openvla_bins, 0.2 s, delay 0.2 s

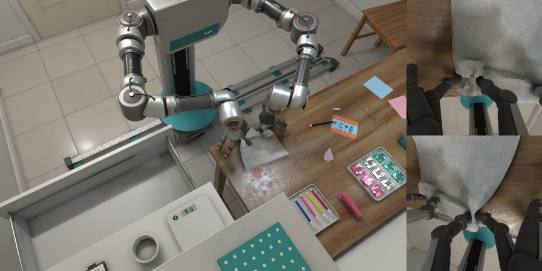R 158 12 1217, 26 37 89, -75 66 -5, 1, tips 0 -12 145, 23 100 132, 0 6 148, -23 99 132. L 270 -27 1265, -6 52 85, -91 33 -26, 25, tips 0 11 145, 23 -100 131, 0 -31 145, -23 -100 131. Base. Camera 1857, 1 -49 -87

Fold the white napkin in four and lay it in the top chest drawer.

128 128 128 128 128 128 0 128 128 128 128 128 128 128 128 128 128 128 128 128 128 129 125 118 133 49 128 128 128 128 128 128 128 128 128 128 128 128 128 128 128
